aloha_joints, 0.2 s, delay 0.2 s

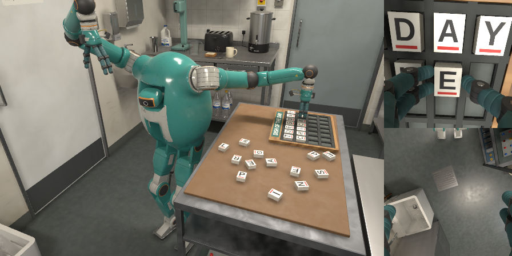R joints 124 43 -59 83 120 -115 -12, 369 -40 387, 0 0 -100, 0 100 0, 126, tips 0 -75 146, 12 74 147, -12 74 147. L joints -65 16 94 78 -111 106 96, -401 578 48, 1 0 -100, -95 -30 -2, 31, tips 0 24 145, 12 -24 146, -12 -24 146. Torso joints 483. Base. Camera 979 947 679, -68 -56 -47, -62 78 -2
[-1.129, 0.274, 1.637, 1.368, -1.930, 1.853, 1.678, 0.25, 0.000, 0.024, 0.145, 0.012, -0.024, 0.146, -0.012, -0.024, 0.146, 2.170, 0.753, -1.038, 1.444, 2.100, -2.012, -0.201, 1.00, 0.000, -0.075, 0.146, 0.012, 0.074, 0.147, -0.012, 0.074, 0.147, 0.483, 0.000, 0.000, 0.000]

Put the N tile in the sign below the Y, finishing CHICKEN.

[-1.147, 0.283, 1.646, 1.372, -1.912, 1.870, 1.686, 0.28, 0.000, 0.027, 0.145, 0.012, -0.027, 0.146, -0.012, -0.025, 0.146, 2.170, 0.753, -1.038, 1.444, 2.100, -2.012, -0.201, 1.00, 0.000, -0.075, 0.146, 0.012, 0.074, 0.147, -0.012, 0.074, 0.147, 0.483, 0.000, 0.000, 0.000]
